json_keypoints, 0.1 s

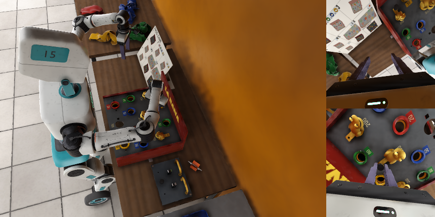R 496 0 149, 0 0 -100, -70 71 0, 25. L 400 371 328, 0 0 -100, -50 -87 0, 80. Base. Camera 228 -768 1400, 21 52 -83, 95 -30 6
{"right": {"points": [496.2, 0.0, 269.3, 512.2, -15.5, 149.3, 480.7, 16.2, 149.3]}, "left": {"points": [400.1, 370.1, 448.4, 375.0, 327.3, 328.3, 425.1, 413.9, 328.6]}, "base": [0.0, 0.0, 0.000]}

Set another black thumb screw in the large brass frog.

{"right": {"points": [496.0, 0.0, 265.3, 503.5, -6.8, 145.3, 489.4, 7.4, 145.3]}, "left": {"points": [400.1, 370.1, 448.5, 374.9, 327.3, 328.3, 425.0, 413.8, 328.6]}}
